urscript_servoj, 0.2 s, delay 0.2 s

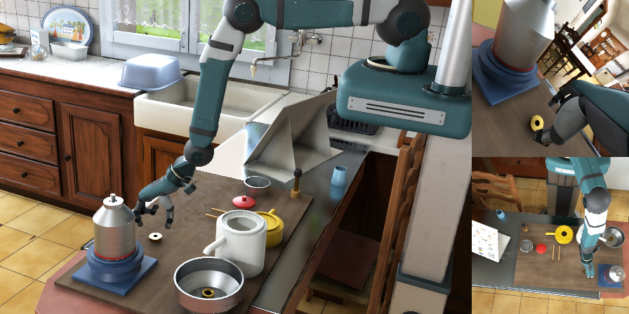R joints -20 84 87 -28 0, 570 197 66, 0 0 -100, 94 34 -1, 37, tips 15 10 124, 16 82 125, 6 44 74. Torso joints 980. Camera -49 1162 750, 35 -85 -39, -91 -40 6
servoj([-0.3404, 1.4729, 1.5107, -0.4827, -0.0020])
rq_move(155)
set_thumb([0.015, 0.010, 0.124])
set_index([0.016, 0.082, 0.125])
set_middle([0.006, 0.044, 0.074])
set_torso([0.980])

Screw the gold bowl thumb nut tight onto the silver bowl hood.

servoj([-0.3365, 1.5169, 1.4717, -0.4931, -0.0047])
set_thumb([0.015, 0.011, 0.124])
set_index([0.016, 0.083, 0.125])
